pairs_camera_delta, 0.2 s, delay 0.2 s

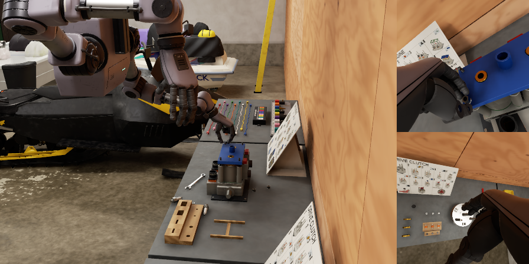R -59 -67 1096, -34 75 57, 63 63 -46, 96, tips 15 -12 123, 26 105 124, 5 106 125, -16 106 122, -40 102 103. L 127 41 2151, 2 94 33, -100 2 -2, 16, tips 15 -31 124, 22 -62 125, 5 -63 126, -11 -40 66, -27 -38 59. Base. Camera 1753, -2 -94 -33

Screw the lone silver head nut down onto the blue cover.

R: position x=+0 y=+0 z=+0 thumb thumb_x=+0 thumb_y=+0 thumb_z=+0 | L: position x=+1 y=+0 z=+0 rotation rx=-0.6 ry=-46.7 rz=-16.7 grip=+1 thumb thumb_x=+0 thumb_y=-1 thumb_z=+0 index index_x=+0 index_y=+0 index_z=+0 middle middle_x=+0 middle_y=+0 middle_z=+0 ring ring_x=+0 ring_y=+0 ring_z=+0 little little_x=+0 little_y=+0 little_z=+0
